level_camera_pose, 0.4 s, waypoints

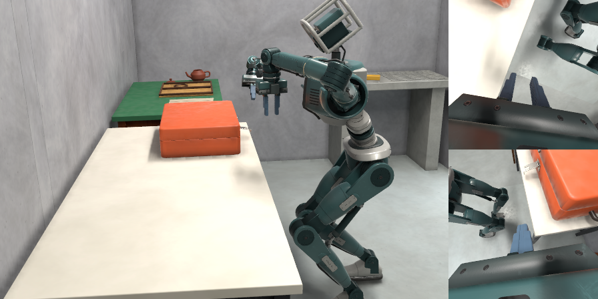R 127 563 2592, -4 71 -71, -99 -10 -5, 0. L 163 480 1940, 0 100 0, 97 0 23, 30. Base. Camera 688, -1 31 95, 100 3 0
R532641898496571429401490495000 L541620735500600500597500523030 B500500500

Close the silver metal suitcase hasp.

R532641898496570429401490496000 L541620735500600501597500523030 B395501503
